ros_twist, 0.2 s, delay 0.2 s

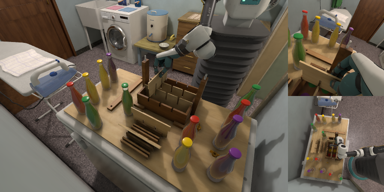R 492 -373 1027, 28 -15 -95, -29 -95 6, 0, tips 15 40 123, 24 53 125, 5 53 124, -10 43 56, -22 42 51. Base. Camera 1038 -277 1425, -68 -22 -70, -28 96 -3

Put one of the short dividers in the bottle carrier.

twist: {linear: {x: 0.004, y: 0.000, z: -0.026}, angular: {x: 0.01, y: 0.05, z: 0.00}}
gripper: {position: 0.000}
thumb: {thumb_x: 0.000, thumb_y: 0.000, thumb_z: 0.000}
index: {index_x: 0.000, index_y: 0.000, index_z: 0.000}
middle: {middle_x: 0.000, middle_y: 0.000, middle_z: 0.000}
ring: {ring_x: 0.000, ring_y: 0.000, ring_z: 0.000}
little: {little_x: 0.000, little_y: 0.000, little_z: 0.000}
cmd_vel: {linear: {x: 0.000, y: 0.000}, angular: {z: 0.00}}
